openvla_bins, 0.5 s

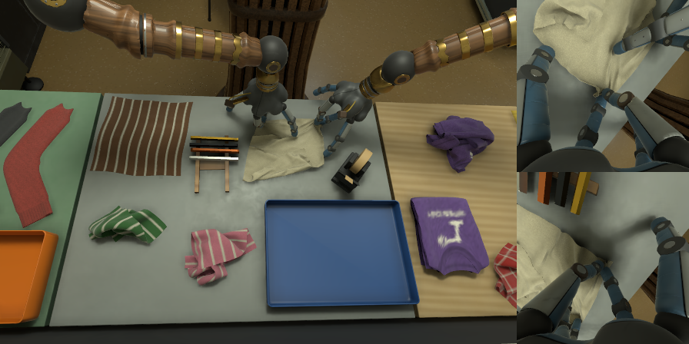R 11 -171 910, -6 37 93, 38 -85 37, 0, tips 0 -11 182, 116 0 177, 0 6 181, -115 0 177. L 212 -170 918, -51 33 80, -86 -12 -50, 0, tips 0 11 182, 116 0 177, -2 -4 181, -115 0 177. Base. Camera 800, 7 -37 -93

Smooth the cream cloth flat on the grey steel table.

129 123 114 128 128 129 0 128 128 128 128 128 128 128 128 128 128 128 128 128 128 128 128 128 128 0 128 128 128 128 128 128 128 128 128 128 128 128 128 128 128
